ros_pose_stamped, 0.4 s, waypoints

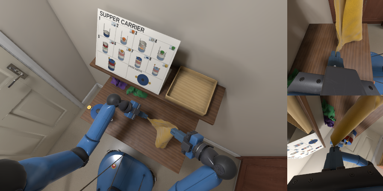R 453 -137 393, 27 78 -56, -75 -19 -63, 2. L 499 33 217, 18 -73 -66, -96 0 -26, 2. Base. Camera 293 -51 1037, 36 17 -92, 47 -88 2
right_pose: {position: {x: 0.4531, y: -0.1372, z: 0.3926}, orientation: {x: -0.766, y: 0.440, z: 0.086, w: 0.460}}
right_gripper: {position: 0.0017}
left_pose: {position: {x: 0.4989, y: 0.0333, z: 0.2171}, orientation: {x: 0.606, y: -0.680, z: 0.365, w: 0.193}}
left_gripper: {position: 0.0017}
base: {forward: 0.0000, left: 0.0000, turn_left: 0.000}

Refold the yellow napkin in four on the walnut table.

right_pose: {position: {x: 0.4880, y: -0.1650, z: 0.3540}, orientation: {x: -0.722, y: 0.563, z: -0.013, w: 0.402}}
right_gripper: {position: 0.0034}
left_pose: {position: {x: 0.5084, y: 0.0759, z: 0.2668}, orientation: {x: 0.635, y: -0.703, z: 0.317, w: -0.042}}
left_gripper: {position: 0.0028}
base: {forward: 0.0001, left: 0.0000, turn_left: 0.000}
